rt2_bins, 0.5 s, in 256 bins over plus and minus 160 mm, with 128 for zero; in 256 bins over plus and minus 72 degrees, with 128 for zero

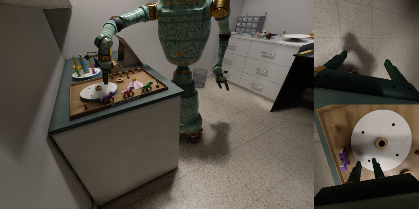R 633 -346 899, 15 -15 -98, -69 -73 1, 32. L -123 393 542, 8 46 -89, 84 45 31, 110. Base. Camera 1268 211 1233, -78 -30 -55, -32 95 -6

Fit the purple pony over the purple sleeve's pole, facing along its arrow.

0 128 128 128 128 128 128 182 128 128 128 128 128 128 0 172 171 128
